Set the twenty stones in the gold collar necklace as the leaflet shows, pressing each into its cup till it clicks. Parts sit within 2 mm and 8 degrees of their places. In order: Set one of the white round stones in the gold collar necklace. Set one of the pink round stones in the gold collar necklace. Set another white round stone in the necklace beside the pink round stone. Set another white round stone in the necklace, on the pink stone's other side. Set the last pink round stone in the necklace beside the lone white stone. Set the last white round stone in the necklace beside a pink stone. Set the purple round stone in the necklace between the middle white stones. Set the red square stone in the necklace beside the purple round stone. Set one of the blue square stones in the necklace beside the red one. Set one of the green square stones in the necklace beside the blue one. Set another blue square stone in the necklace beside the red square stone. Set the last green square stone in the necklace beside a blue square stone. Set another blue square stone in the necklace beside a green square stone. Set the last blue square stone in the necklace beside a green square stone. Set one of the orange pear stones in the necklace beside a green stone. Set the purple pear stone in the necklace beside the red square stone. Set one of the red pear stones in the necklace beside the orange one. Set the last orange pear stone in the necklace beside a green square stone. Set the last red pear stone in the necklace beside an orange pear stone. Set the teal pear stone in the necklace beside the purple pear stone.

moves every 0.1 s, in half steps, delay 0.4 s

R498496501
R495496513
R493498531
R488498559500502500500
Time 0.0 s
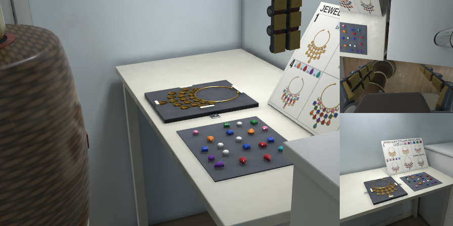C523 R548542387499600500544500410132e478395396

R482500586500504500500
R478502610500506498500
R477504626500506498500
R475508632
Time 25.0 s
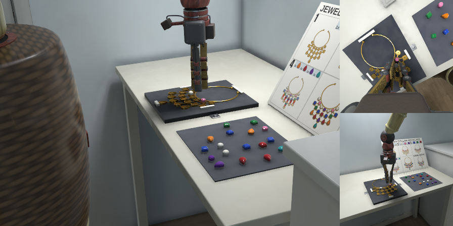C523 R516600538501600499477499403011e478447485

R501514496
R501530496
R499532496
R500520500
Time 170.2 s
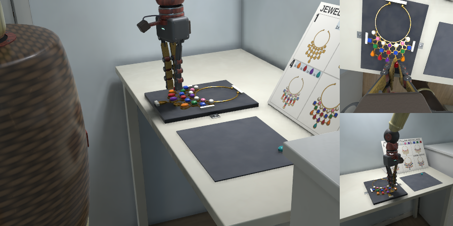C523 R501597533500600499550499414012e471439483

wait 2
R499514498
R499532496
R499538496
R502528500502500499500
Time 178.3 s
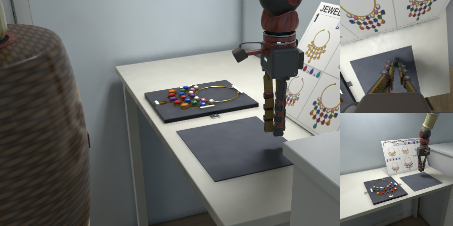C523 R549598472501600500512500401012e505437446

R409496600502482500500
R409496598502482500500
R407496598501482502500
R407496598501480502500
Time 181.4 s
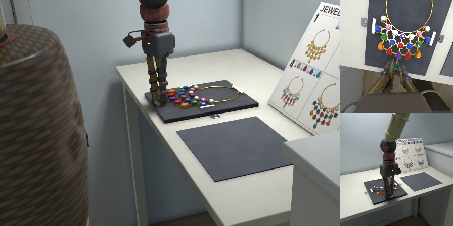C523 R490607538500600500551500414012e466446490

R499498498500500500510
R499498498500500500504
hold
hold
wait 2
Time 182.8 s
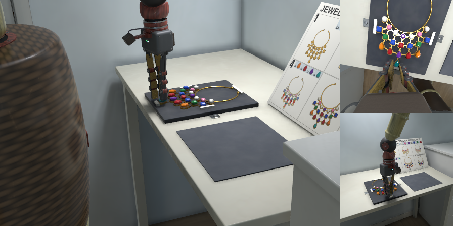C523 R490604539499600502551502414017e466444489

R498514500
R499514498
R499520498
R498520500
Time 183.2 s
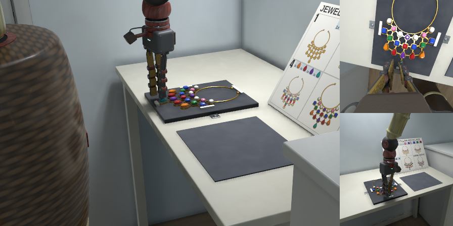C523 R490606541496600508551509414017e467445488

hold
hold
R499498498500500500500
R500478498500500500540
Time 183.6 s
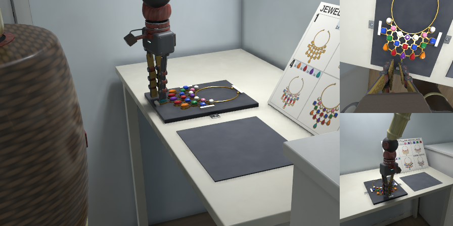C523 R490606541496600507551508414016e468446489

R514462501498500500540
R532446503499500498540
R556430507497500497540
R576414516497500497540
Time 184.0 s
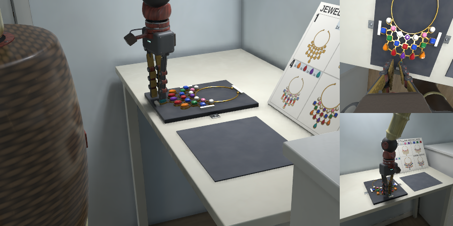C523 R490605541496600506551507414017e467445489

R585408522497500497540
R579418521495500497534
R556438513495500497500
R535458508495500497500
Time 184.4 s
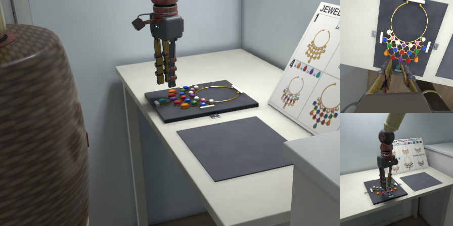C523 R503590545498600504551504414040e470438485

R516478502
hold
hold
hold
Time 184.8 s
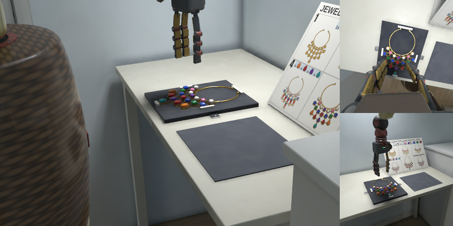C523 R513579548500600500551500414070e473435483

hold
hold
hold
hold
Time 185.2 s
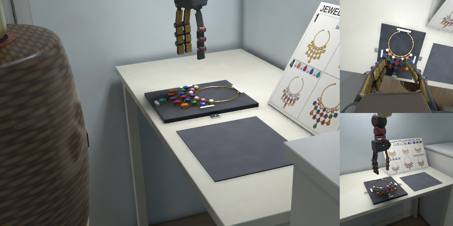C523 R514579548500600500551500414070e473435483

hold
hold
hold
hold
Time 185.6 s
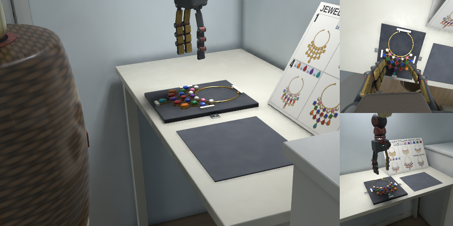C523 R514579548500600500551500414070e473435483

hold
hold
hold
hold
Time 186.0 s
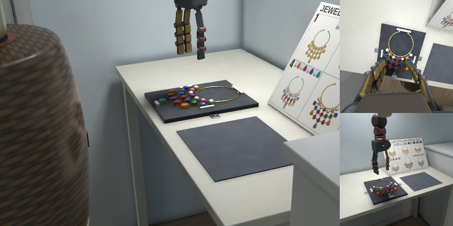C523 R514579548500600500551500414070e473435483

done
